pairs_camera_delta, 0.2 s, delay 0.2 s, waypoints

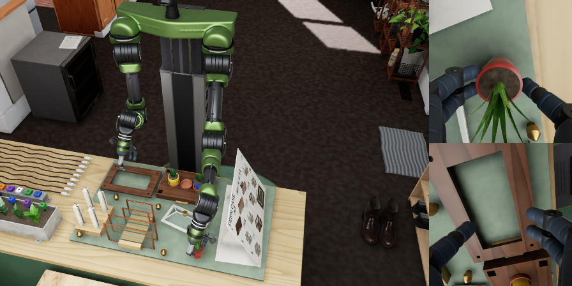R -418 96 1850, 0 71 70, 38 -65 66, 59, tips 0 -39 145, 12 38 146, -12 38 147. L -72 439 1589, -2 72 69, -54 58 -62, 45, tips 0 31 145, 12 -31 147, -12 -32 147. Base. Camera 2301, 1 -72 -69

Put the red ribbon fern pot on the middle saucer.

R: position x=+0 y=+0 z=+0 rotation rx=-0.3 ry=+0.0 rz=+0.1 grip=+1 thumb thumb_x=+0 thumb_y=+0 thumb_z=+0 index index_x=+0 index_y=+1 index_z=+0 middle middle_x=+0 middle_y=+1 middle_z=+0 | L: position x=-1 y=-46 z=-1 rotation rx=+0.4 ry=+0.8 rz=-0.2 grip=-15 thumb thumb_x=+0 thumb_y=-12 thumb_z=-3 index index_x=+0 index_y=+11 index_z=-2 middle middle_x=+0 middle_y=+10 middle_z=-2 | base forward=+0 left=+0 turn_left=+0.0
